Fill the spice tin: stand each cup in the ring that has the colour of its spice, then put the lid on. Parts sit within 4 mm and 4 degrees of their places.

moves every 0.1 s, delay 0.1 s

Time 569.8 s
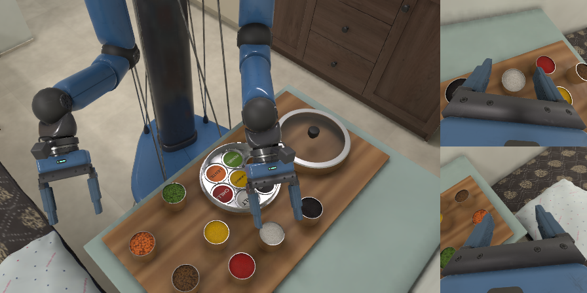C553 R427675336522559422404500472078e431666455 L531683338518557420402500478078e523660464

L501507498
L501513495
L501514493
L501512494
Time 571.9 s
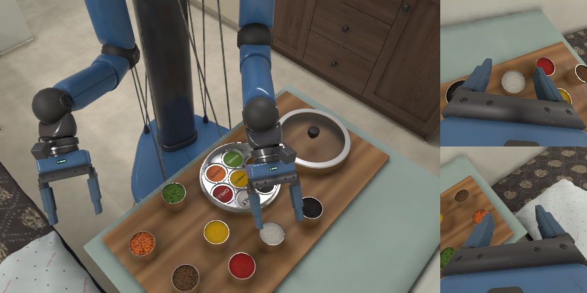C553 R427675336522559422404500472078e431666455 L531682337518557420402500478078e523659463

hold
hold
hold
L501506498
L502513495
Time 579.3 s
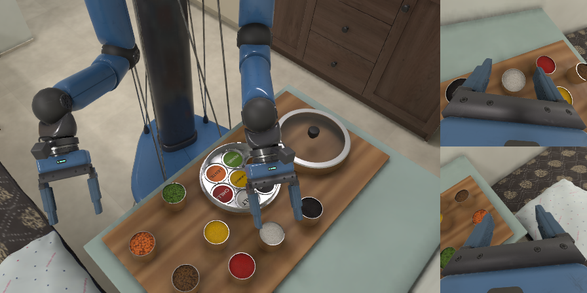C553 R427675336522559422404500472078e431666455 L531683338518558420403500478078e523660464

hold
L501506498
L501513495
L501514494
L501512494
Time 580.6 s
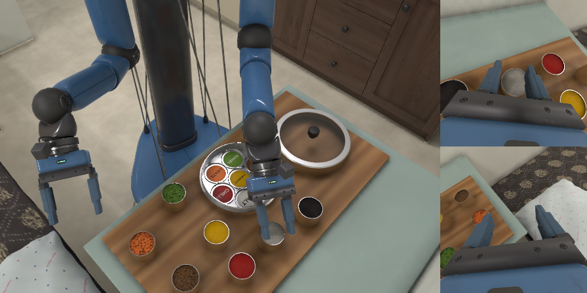C553 R427675336522559422404500472078e431666455 L532691334518558421403500478045e523659461

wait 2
L500492500
L500484501500500500533
L499479504
L498478508
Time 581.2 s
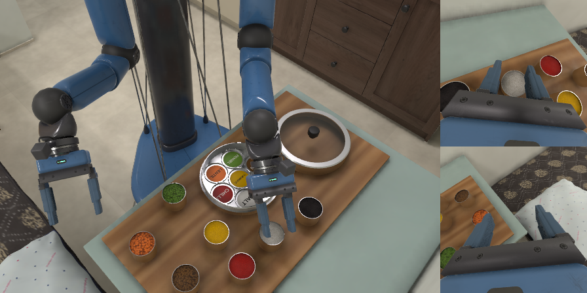C553 R427675336522559422404500472078e431666455 L532687335518558420403500478045e523659461

L498489508
L499501506
L500504503
hold
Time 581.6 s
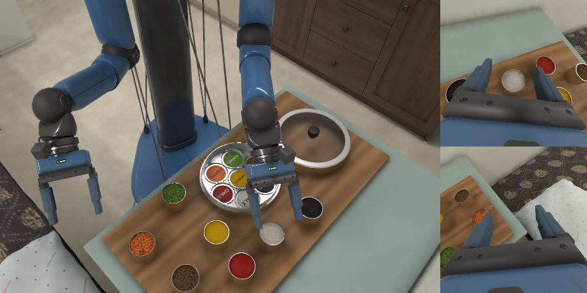C553 R427675336522559422404500472078e431666455 L531683338518558421403500478078e523660463

hold
hold
L501506498
L501513495
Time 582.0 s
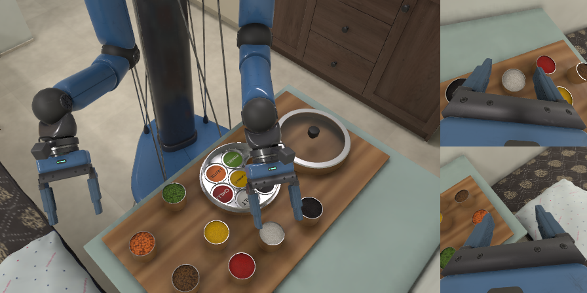C553 R427675336522559422404500472078e431666455 L531683338518558420403500478078e523660464

L501514494
L501512494
L501509495
L501506497500500500467
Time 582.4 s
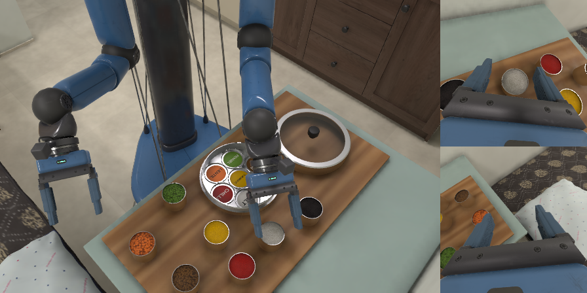C553 R427675336522559422404500472078e431666455 L532689335519558421403500478078e523659462

L500503499
L500502500
hold
L500500500
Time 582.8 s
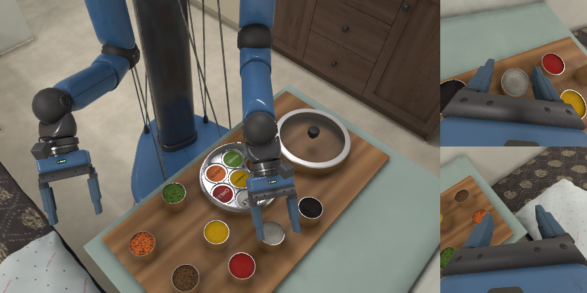C553 R427675336522559422404500472078e431666455 L532691335519558421403500478063e523659461

hold
hold
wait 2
L500492500
L500484501500500500533
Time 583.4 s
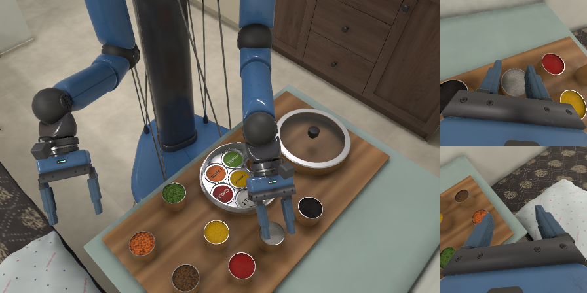C553 R427675336522559422404500472078e431666455 L532691335519558421403500478045e523659461

L499478504
L498478508
L498489508
L499502506
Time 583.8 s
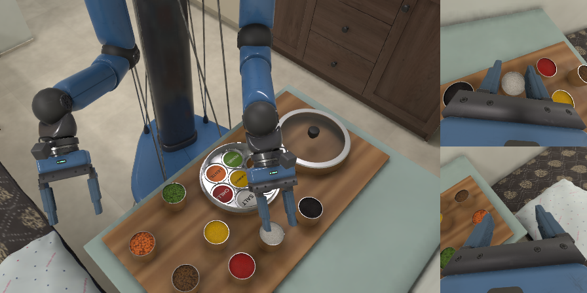C553 R427675336522559422404500472078e431666455 L531682336518558421403500478047e523659462

L500504503
L500502501
hold
hold
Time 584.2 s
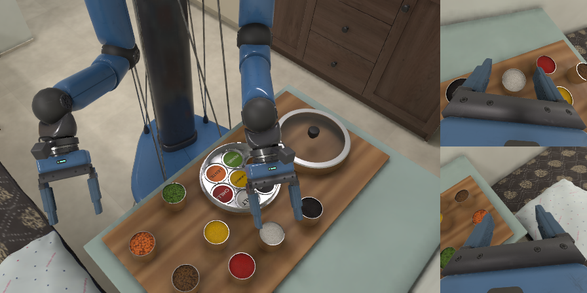C553 R427675336522559422404500472078e431666455 L531683338519558421403500478078e523660464

hold
hold
L501506497
L501512495
L501514494
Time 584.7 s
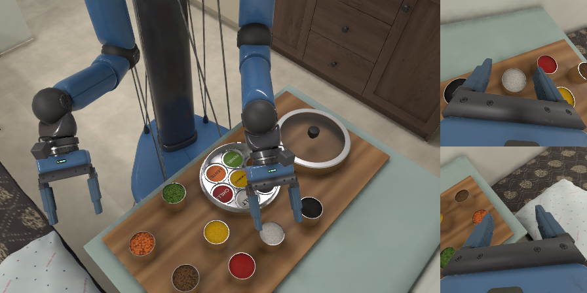C553 R427675336522559422404500472078e431666455 L531685337519558421403501478078e523660463

L501512494
L501509495
L501506497500500501467
L500503499
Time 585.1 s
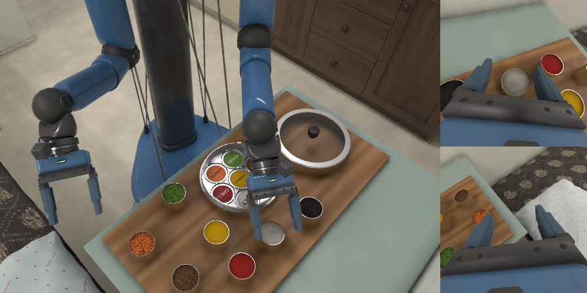C553 R427675336522559422404500472078e431666455 L532690335519558421403501478078e523659461

L500502500
hold
hold
hold
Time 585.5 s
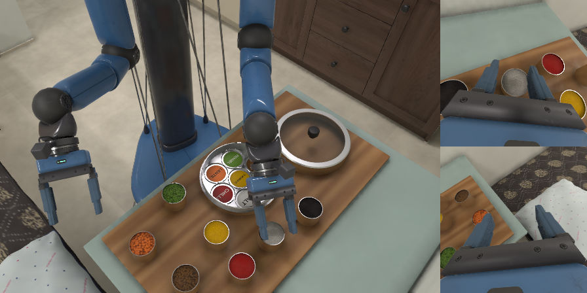C553 R427675336522559422404500472078e431666455 L532691335518558421403500478047e523659461

hold
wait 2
L500492500
L500484501500501500533
L499479504
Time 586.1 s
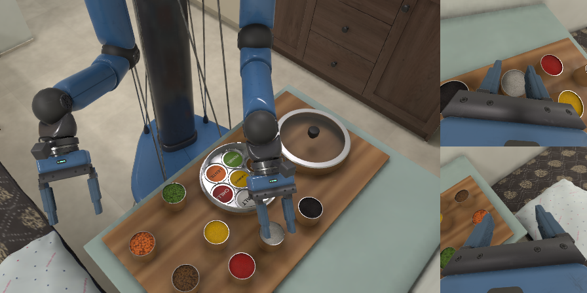C553 R427675336522559422404500472078e431666455 L532688334518558421402500478045e523659461

L499479508500500499500
L498489508
L498501506
L499504503
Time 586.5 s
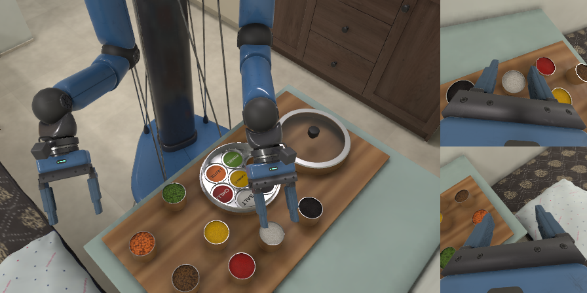C553 R427675336522559422404500472078e431666455 L531682337518558421402500478063e523659463

hold
hold
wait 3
L501506497
L501512495
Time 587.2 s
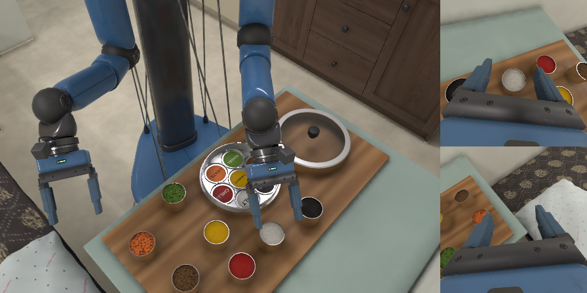C553 R427675336522559422404500472078e431666455 L531683338518558420402500478078e523660464

L501514494
L501512494
L501509496
L501506498500500500467
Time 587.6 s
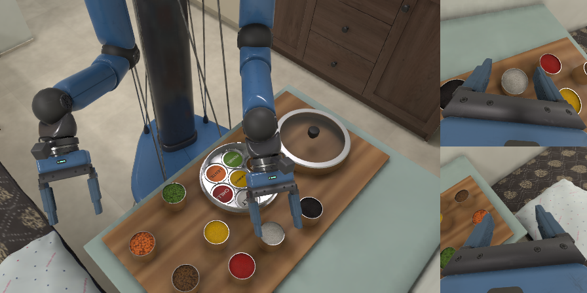C553 R427675336522559422404500472078e431666455 L532689335518558421402500478078e523659462

L500503499
L500502499
hold
hold
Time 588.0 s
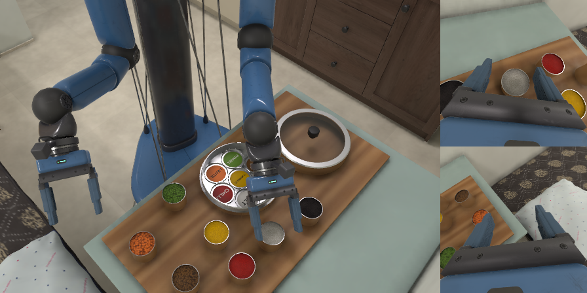C553 R427675336522559422404500472078e431666455 L532691335518558421402501478077e523659461

hold
hold
hold
hold
L500492500
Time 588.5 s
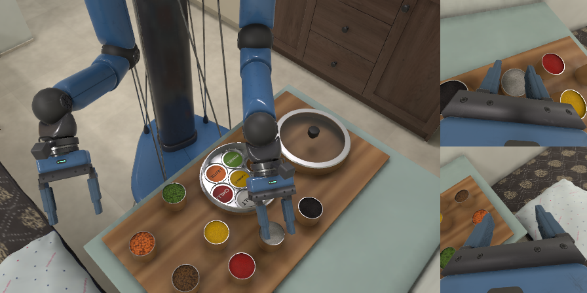C553 R427675336522559422404500472078e431666455 L532691334518558421402500478045e523659461

L500484501500500500533
L499478504
L498478508
L498489508
